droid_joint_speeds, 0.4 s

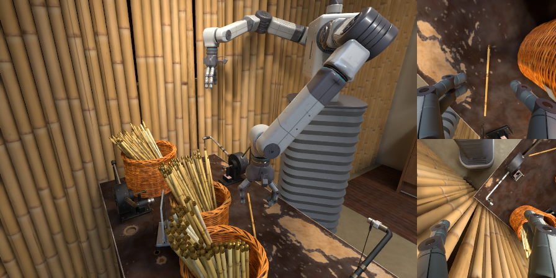R joints 110 -5 -113 70 118 -75 -22, 555 108 460, 0 0 -100, 0 100 0, 126, tips 0 -75 146, 12 74 147, -12 74 147. L joints 6 91 -60 81 -76 38 -6, 265 634 134, 0 -1 -100, 98 18 0, 75, tips 0 51 146, 12 -41 143, -12 -41 143. Torso joints 467. Camera 261 1326 625, 23 -90 -36, -97 -25 -1

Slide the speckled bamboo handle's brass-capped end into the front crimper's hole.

[0.00, 0.00, 0.00, 0.00, 0.00, 0.00, 0.00, 0.00, 0.000, 0.000, 0.000, 0.000, 0.000, 0.000, 0.000, 0.000, 0.000, 0.00, -0.42, 0.00, -0.42, -0.12, -0.04, -0.11, 0.64, 0.000, -0.027, -0.025, 0.000, 0.038, -0.018, 0.000, 0.038, -0.018, 0.000]
